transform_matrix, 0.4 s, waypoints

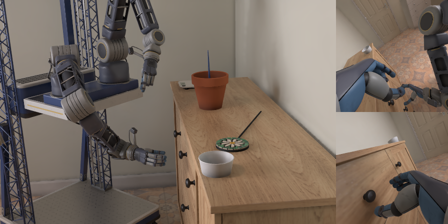R 657 -49 661, 71 69 -14, 70 -70 8, 60, tips 13 3 104, 18 75 106, 4 75 105, -10 75 103. L 560 -42 924, -17 -25 -95, -77 63 -3, 18, tips 13 -18 104, 13 -61 105, 6 -37 63, -8 -34 56. Camera 1846 -1335 1369, -64 71 -29, 75 66 -4
right matrix: 0.044 0.705 0.708 0.657 0.158 -0.705 0.692 -0.049 0.986 0.081 -0.142 0.661; gripper: 0.060; thumb: 0.013 0.003 0.104; index: 0.018 0.075 0.106; middle: 0.004 0.075 0.105; ring: -0.010 0.075 0.103
left matrix: -0.610 -0.773 -0.172 0.560 -0.732 0.634 -0.250 -0.042 0.303 -0.026 -0.953 0.924; gripper: 0.018; thumb: 0.013 -0.018 0.104; index: 0.013 -0.061 0.105; middle: 0.006 -0.037 0.063; ring: -0.008 -0.034 0.056

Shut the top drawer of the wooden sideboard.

right matrix: 0.044 0.705 0.708 0.651 0.158 -0.705 0.691 -0.055 0.986 0.082 -0.142 0.661; index: 0.018 0.076 0.105; ring: -0.010 0.076 0.103
left matrix: -0.610 -0.773 -0.172 0.560 -0.732 0.634 -0.250 -0.041 0.303 -0.027 -0.953 0.924; gripper: 0.019; thumb: 0.012 -0.017 0.105; index: 0.012 -0.061 0.105; ring: -0.008 -0.034 0.055
